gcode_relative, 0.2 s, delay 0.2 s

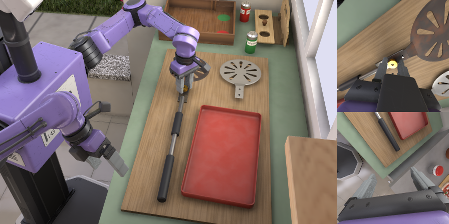R 408 -159 185, 41 11 -90, 90 -16 40, 94. L 407 353 42, 0 0 -100, 45 89 0, 31. Camera 793 -631 969, -30 64 -71, 91 41 -1

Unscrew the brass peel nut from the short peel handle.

T2 G91 G1 X-0.2 Y0.1 Z0.5 A-0.4 B-0.3 C-23.4 S31.4
